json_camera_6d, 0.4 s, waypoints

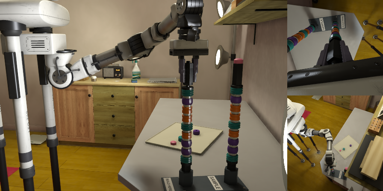R 141 -54 863, 1 98 20, -99 5 -16, 27. Base. Camera 499, -1 -98 -21
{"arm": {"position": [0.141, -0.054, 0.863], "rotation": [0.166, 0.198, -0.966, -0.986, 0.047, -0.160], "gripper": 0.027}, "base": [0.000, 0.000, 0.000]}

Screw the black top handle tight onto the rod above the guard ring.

{"arm": {"position": [0.140, -0.054, 0.863], "rotation": [-0.651, 0.162, -0.741, -0.759, -0.138, 0.636], "gripper": 0.000}, "base": [0.000, 0.000, 0.000]}
